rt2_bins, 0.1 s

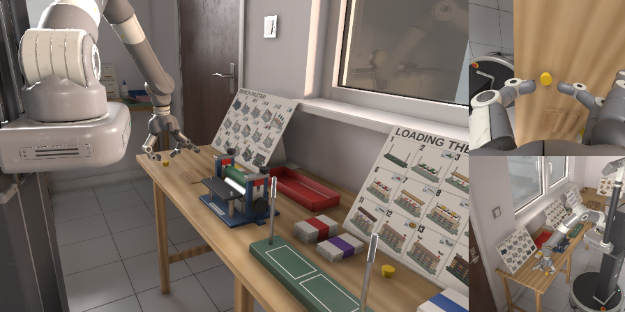R 252 535 33, 3 1 -100, 91 41 3, 37, tips 0 -32 158, 30 125 157, 0 29 160, -30 125 157. Base. Camera 236 -723 463, 21 92 -32, 98 -22 2

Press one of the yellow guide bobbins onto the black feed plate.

0 128 128 122 128 128 128 192 128 128 128 128 128 128 128 128 128 128 128 128 128 128 128
